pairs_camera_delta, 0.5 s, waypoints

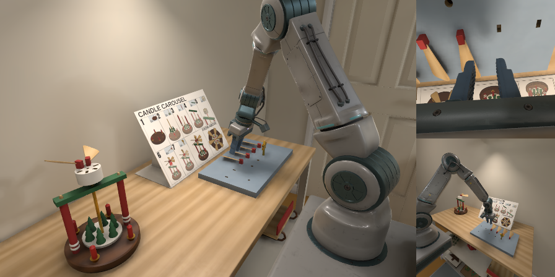R 104 42 1019, -20 83 52, -58 33 -74, 26. Base. Camera 544, -1 -92 -40

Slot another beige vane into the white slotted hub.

position x=+28 y=+15 z=+32 rotation rx=+0.0 ry=-1.8 rz=-1.0 | base forward=+0 left=+0 turn_left=+0.0
